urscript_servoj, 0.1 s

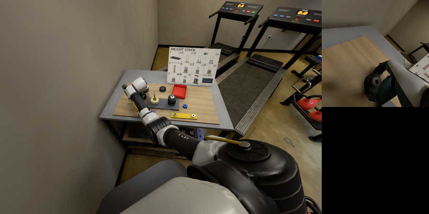R joints 45 -7 52 -24 -64 32, 672 -204 912, 0 0 -100, 91 -41 0, 50, tips 14 14 124, 24 79 125, 6 79 126, -10 43 56, -22 42 51. Torso joints 408. Base. Head -28 49. Camera 65 -39 1506, 57 -31 -77, -47 -88 0
servoj([0.7793, -0.1239, 0.9036, -0.4216, -1.1103, 0.5580])
rq_move(121)
set_thumb([0.014, 0.014, 0.124])
set_index([0.024, 0.079, 0.125])
set_middle([0.006, 0.079, 0.126])
set_ring([-0.010, 0.043, 0.056])
set_little([-0.022, 0.042, 0.051])
set_torso([0.408])
set_base([0.000, 0.000, 0.0000])
set_head([-0.4942, 0.8609])

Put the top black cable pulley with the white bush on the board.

servoj([0.7793, -0.1241, 0.9048, -0.4217, -1.1110, 0.5576])
rq_move(159)
set_thumb([0.014, 0.020, 0.124])
set_index([0.024, 0.076, 0.125])
set_middle([0.006, 0.076, 0.126])
set_ring([-0.011, 0.042, 0.056])
